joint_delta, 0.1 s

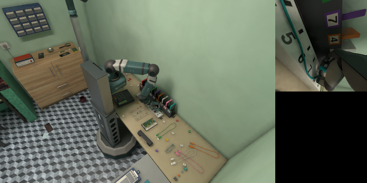R joints 54 81 117 -74 -48, 309 -363 36, -10 -62 -78, 95 -28 10, 2, tips 13 35 106, 19 59 108, 6 45 62. Torso joints 806. Base. Camera -452 -839 1249, 48 49 -73, 73 -69 1

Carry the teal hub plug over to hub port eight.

R498513496481481498t507519488i503480487m500500500 B500500500
